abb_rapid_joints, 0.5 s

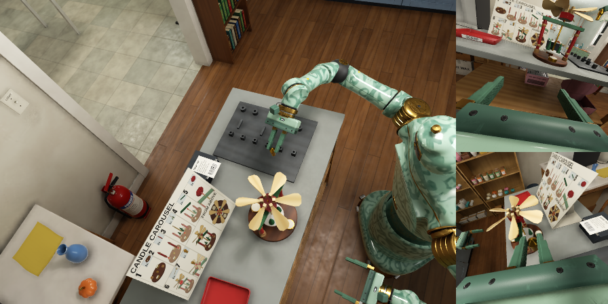R joints 119 45 -71 91 -92 72 -28, 632 -121 279, 45 70 -55, 84 -54 1, 20. L joints -52 62 35 144 -49 -7 -69, 432 289 17, 87 -47 -17, -47 -88 3, 110. Torso joints 179. Base. Camera 598 398 1263, 18 -46 -87, -98 1 -20
T_ROB_R: MoveAbsJ [119.0,45.2,-71.2,91.1,-92.2,71.7,-27.9], vmax, fine, tool0;
T_ROB_R: g_MoveTo 20.0;
T_ROB_L: MoveAbsJ [-52.1,62.3,35.4,144.0,-49.3,-7.3,-68.9], vmax, fine, tool0;
T_ROB_L: g_MoveTo 110.0;
Set_torso [178.8];
Set_base [0.0,0.0,0.0];

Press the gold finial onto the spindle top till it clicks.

T_ROB_R: MoveAbsJ [121.1,25.9,-72.5,74.8,-90.0,70.9,-32.7], vmax, fine, tool0;
T_ROB_R: g_MoveTo 0.0;
T_ROB_L: MoveAbsJ [-51.8,62.2,35.1,143.9,-49.4,-7.1,-69.0], vmax, fine, tool0;
Set_base [0.0,-0.1,0.0];
